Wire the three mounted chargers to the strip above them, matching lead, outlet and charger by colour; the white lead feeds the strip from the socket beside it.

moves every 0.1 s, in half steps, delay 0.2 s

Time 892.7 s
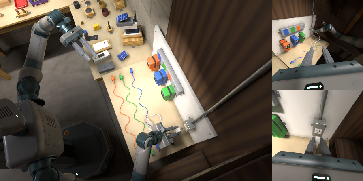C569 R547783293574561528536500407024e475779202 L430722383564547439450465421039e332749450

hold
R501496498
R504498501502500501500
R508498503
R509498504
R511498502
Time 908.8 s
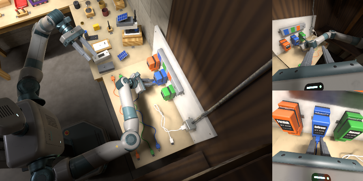C569 R517801378574561528535500407019e477755275 L430722383564547439450465421039e332749450

R495498497500500500520 L498498496500500500496
R498498496
hold
R498496496
R489492495
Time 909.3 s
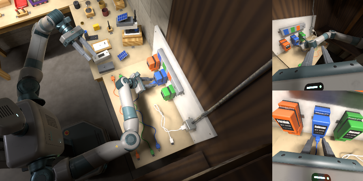C569 R516801378574561528535500407039e477755275 L430722383564547439450465421035e332749450

R476486489
R462474481
R453464470
R453448451
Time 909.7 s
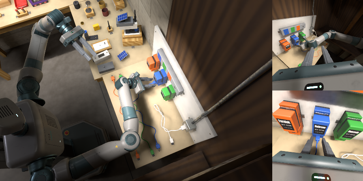C569 R514800377574562528535500407039e477755274 L430722383564547439450465421035e332749450

R464436429499498502500 L499498494
R484426407499496502500e534458419 L505500482503502499500
R500424393499494502500e536450401 L511502466503504499500
R512424387 L521508444504506498500
